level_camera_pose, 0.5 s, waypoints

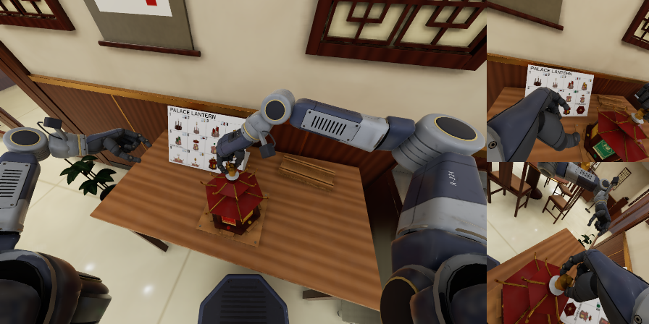R -37 419 324, -1 100 1, -100 -1 1, 6, tips 2 33 125, 28 62 125, 6 45 69, -10 41 62, -22 40 56. L -329 407 380, 78 61 -11, -15 0 -99, 33, tips 15 -14 124, 15 -80 125, 6 -43 74, -10 -40 66, -21 -39 59. Base. Camera 739, 0 77 64, 100 0 0
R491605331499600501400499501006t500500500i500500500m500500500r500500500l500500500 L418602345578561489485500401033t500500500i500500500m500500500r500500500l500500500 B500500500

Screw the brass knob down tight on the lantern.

R491605331500600501400500501000t515507497i488493497l501500499 Li500501500m500500499
